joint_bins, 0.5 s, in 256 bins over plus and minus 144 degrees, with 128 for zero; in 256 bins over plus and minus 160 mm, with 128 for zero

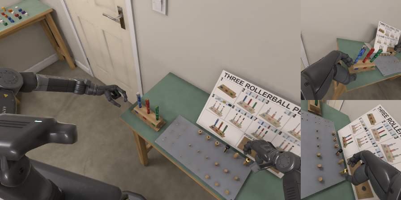R joints 98 96 -102 94 110 -48 -35, 407 -529 77, 0 0 -100, 92 40 1, 30, tips 15 24 124, 24 69 126, 7 69 125, -10 40 66, -21 39 60. L joints 109 35 -143 83 36 35 121, 535 89 82, -34 -75 -57, -91 42 -1, 29, tips 15 -25 125, 24 -69 126, 6 -69 126, -10 -40 66, -21 -39 59. Torso joints 241. Base. Camera 17 -259 868, 57 21 -79, 29 -96 -5

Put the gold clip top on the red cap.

127 127 127 127 129 131 127 81 128 128 128 128 128 128 128 128 128 128 128 128 128 128 128 128 128 128 128 128 128 128 80 128 128 128 128 128 128 128 128 128 128 128 128 128 128 128 128 128 128 128
